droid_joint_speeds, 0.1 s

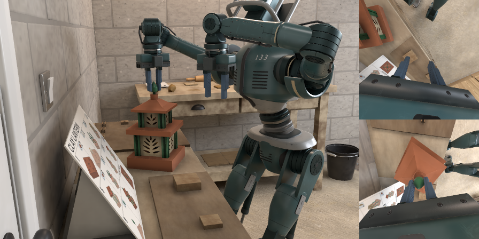R joints 119 32 -101 92 114 -94 -26, 462 -129 283, 0 0 -100, -100 9 -1, 25. L joints 115 39 -89 107 -66 100 -92, 396 135 287, 0 0 -100, -30 95 0, 48. Torso joints 394. Base. Camera 1089 965 479, -54 -81 -24, -83 56 -3

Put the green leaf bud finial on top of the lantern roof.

[-0.05, 0.02, -0.01, 0.05, -0.04, 0.05, 0.02, 0.82, 0.00, 0.00, 0.00, 0.00, 0.00, 0.00, 0.00, 0.57, 0.000, 0.000, 0.000, 0.00]
